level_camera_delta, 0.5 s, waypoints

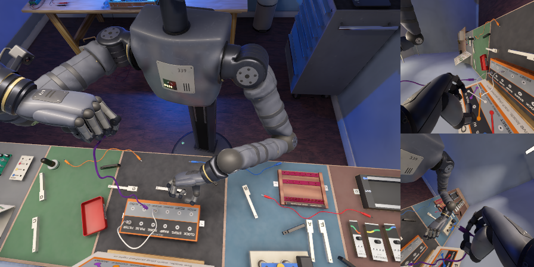R -209 342 174, 22 92 -31, 97 -18 16, 0, tips 18 35 106, 19 55 108, 7 45 62, -10 43 56, -22 41 51. L -108 667 102, -34 62 -71, 92 6 -39, 14, tips 17 -26 107, 17 -68 108, 7 -43 74, -10 -40 66, -21 -39 60. Base. Camera 944, -5 88 46, 100 6 0

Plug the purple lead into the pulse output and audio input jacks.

R500500500500500500501t500507497i501494496m500499501r500500500l500500501 L421510525446544509499t500500500i500499500m500500500r500500500l500500500 B500500500
